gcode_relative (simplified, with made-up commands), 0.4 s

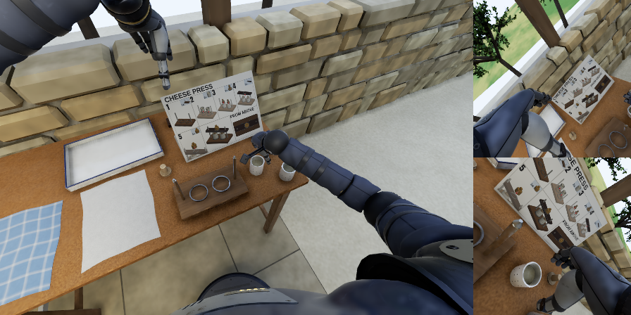R 574 -202 129, 6 -25 -97, 97 26 -1, 78, tips 14 1 125, 21 93 125, 4 93 125, -12 94 122, -27 95 107. L 567 63 513, 0 0 -100, -100 0 0, 96, tips 15 12 123, 21 -106 124, 4 -106 125, -13 -107 122, -28 -104 102. Base. Camera 122 -14 753, 58 -11 -81, -19 -98 0

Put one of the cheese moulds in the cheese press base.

T1 G91 G1 X5.4 Y14.6 Z-25.6 A0.0 B0.0 C0.0 S78.2
